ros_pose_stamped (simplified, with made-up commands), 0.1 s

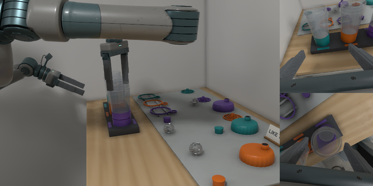R 388 -362 192, 0 0 -100, -99 16 0, 104. L 528 -105 131, 43 -75 -50, -87 -50 0, 128. Base. Camera -547 -785 427, 91 32 -26, 32 -95 -7
right_pose: {position: {x: 0.3884, y: -0.3624, z: 0.1920}, orientation: {x: 0.647, y: -0.763, z: -0.001, w: 0.000}}
right_gripper: {position: 0.1040}
left_pose: {position: {x: 0.5283, y: -0.1047, z: 0.1312}, orientation: {x: 0.750, y: -0.435, z: 0.431, w: 0.250}}
left_gripper: {position: 0.1280}
base: {forward: 0.0000, left: 0.0000, turn_left: 0.000}

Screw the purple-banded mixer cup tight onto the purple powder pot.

right_pose: {position: {x: 0.3883, y: -0.3627, z: 0.1939}, orientation: {x: 0.765, y: -0.644, z: -0.001, w: 0.001}}
left_pose: {position: {x: 0.5281, y: -0.1047, z: 0.1314}, orientation: {x: 0.750, y: -0.435, z: 0.432, w: 0.250}}
base: {forward: 0.0000, left: -0.0001, turn_left: 0.000}
